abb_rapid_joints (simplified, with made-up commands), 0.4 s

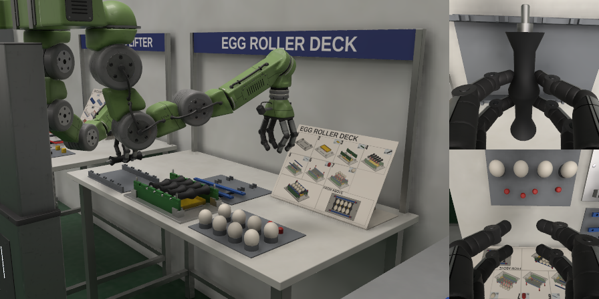R joints 17 14 80 24 106 163 0, 555 -338 1111, 0 0 -100, 0 100 0, 30, tips 18 -23 146, 18 23 147, -18 23 147, -18 -23 147. L joints 27 -4 47 74 114 153 -4, 460 400 955, 1 5 -100, 4 100 5, 21, tips 19 18 146, 18 -19 146, -18 -18 146, -18 18 146. Torso joints 782. Base. Camera -534 -1260 1434, 67 71 -23, 73 -68 0
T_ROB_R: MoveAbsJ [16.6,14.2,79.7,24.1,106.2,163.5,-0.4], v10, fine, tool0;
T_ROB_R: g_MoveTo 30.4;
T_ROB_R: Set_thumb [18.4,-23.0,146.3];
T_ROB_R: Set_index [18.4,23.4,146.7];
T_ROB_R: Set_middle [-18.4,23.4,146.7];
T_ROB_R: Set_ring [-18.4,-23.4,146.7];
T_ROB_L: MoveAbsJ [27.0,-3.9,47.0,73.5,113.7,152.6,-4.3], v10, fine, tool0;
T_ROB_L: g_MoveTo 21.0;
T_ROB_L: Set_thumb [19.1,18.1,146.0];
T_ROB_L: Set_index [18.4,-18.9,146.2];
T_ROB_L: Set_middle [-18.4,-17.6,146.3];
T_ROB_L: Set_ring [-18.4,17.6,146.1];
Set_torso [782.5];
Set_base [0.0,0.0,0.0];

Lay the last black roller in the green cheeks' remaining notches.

T_ROB_R: MoveAbsJ [16.6,14.2,79.7,24.2,106.3,163.5,-0.4], v10, fine, tool0;
T_ROB_R: g_MoveTo 31.0;
T_ROB_R: Set_thumb [18.4,-23.0,146.0];
T_ROB_R: Set_index [18.4,23.9,146.9];
T_ROB_R: Set_middle [-18.4,23.9,146.9];
T_ROB_R: Set_ring [-18.4,-23.9,146.9];
T_ROB_L: MoveAbsJ [18.4,-11.4,53.9,74.1,111.3,164.2,-2.4], v300, fine, tool0;
T_ROB_L: g_MoveTo 6.4;
T_ROB_L: Set_thumb [18.7,0.8,138.5];
T_ROB_L: Set_index [18.4,6.1,135.2];
T_ROB_L: Set_middle [-18.4,7.1,134.5];
T_ROB_L: Set_ring [-18.4,-6.3,135.1];
Set_base [0.1,0.2,0.0];
